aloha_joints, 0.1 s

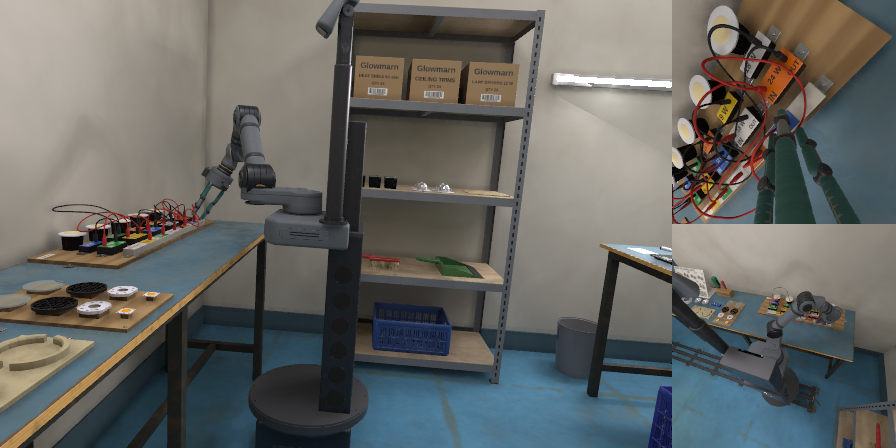R joints -11 75 37 96 25 59 -97, 530 -282 831, 48 15 -86, -11 -97 -23, 36. Torso joints 630. Base. Camera -146 1584 1124, 5 -99 -16, -100 -6 6
[-0.190, 1.309, 0.640, 1.668, 0.429, 1.029, -1.697, 0.28, 0.630, 0.000, 0.000, 0.000]

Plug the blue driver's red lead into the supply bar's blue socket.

[-0.151, 1.301, 0.558, 1.669, 0.355, 1.123, -1.685, 0.28, 0.630, 0.000, 0.000, 0.000]
